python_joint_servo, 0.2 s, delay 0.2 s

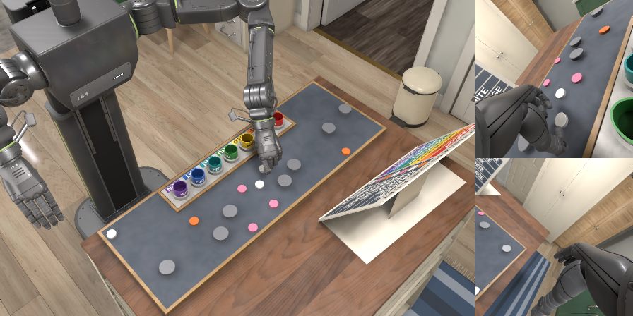R joints -7 120 25 115 101 -61 39, 472 -317 311, 0 0 -100, 100 0 0, 81, tips 13 -10 103, 18 89 104, 3 90 105, -11 90 102, -24 88 86. L joints 99 56 -118 103 70 -34 32, 554 218 36, 0 0 -100, -88 47 0, 22, tips 13 -16 90, 13 -63 91, 5 -36 63, -8 -34 56, -18 -33 50. Torso joints 726. Camera 1142 -370 1106, -48 40 -78, 67 74 -3
right.servo_j([-0.128, 2.088, 0.444, 1.998, 1.767, -1.072, 0.682])
right.gripper.move(0.081)
right.move_thumb(0.013, -0.010, 0.103)
right.move_index(0.018, 0.089, 0.104)
right.move_middle(0.003, 0.090, 0.105)
right.move_ring(-0.011, 0.090, 0.102)
right.move_little(-0.024, 0.088, 0.086)
left.servo_j([1.720, 0.974, -2.064, 1.802, 1.222, -0.597, 0.551])
left.gripper.move(0.022)
left.move_thumb(0.013, -0.016, 0.090)
left.move_index(0.013, -0.063, 0.091)
left.move_middle(0.005, -0.036, 0.063)
left.move_ring(-0.008, -0.034, 0.056)
left.move_little(-0.018, -0.033, 0.050)
torso.move(0.726)

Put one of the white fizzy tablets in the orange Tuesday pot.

left.servo_j([1.704, 0.967, -2.063, 1.791, 1.203, -0.585, 0.562])
left.move_thumb(0.013, -0.015, 0.090)
left.move_index(0.013, -0.064, 0.092)
left.move_little(-0.017, -0.033, 0.050)
